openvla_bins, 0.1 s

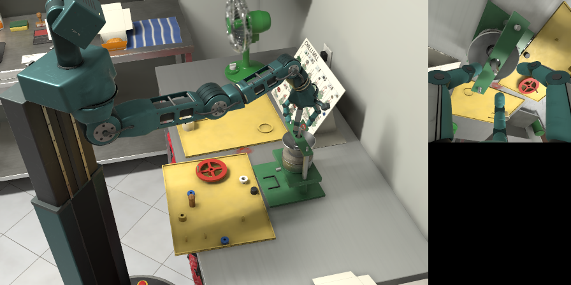R 285 -63 1740, -5 78 62, -97 11 -21, 62, tips 0 -40 152, 34 19 152, -34 19 153. Base. Camera 1356, -4 -76 -64

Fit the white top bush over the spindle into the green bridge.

120 128 126 128 131 130 90 128 129 128 127 128 128 129 128 128 128 128 128
